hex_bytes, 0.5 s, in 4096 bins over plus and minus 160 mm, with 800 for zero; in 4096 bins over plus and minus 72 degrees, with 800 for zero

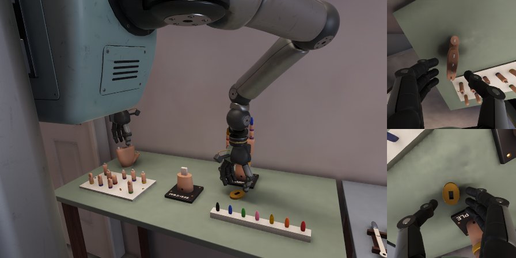R 133 423 768, -1 100 2, -59 -2 80, 55, tips 0 -37 145, 23 36 146, 0 36 146, -23 36 146. L -338 346 1074, -2 100 2, 64 3 -77, 51, tips 0 35 145, 23 -34 146, 0 -34 147, -23 -33 147. Base. Camera 473, -1 27 96, 100 5 0

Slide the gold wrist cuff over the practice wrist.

80F80197B800800800A338008477FF8007C27FF8007C27FF8007C27FF800800800800800800995800800800800800800800800800800800800800800800
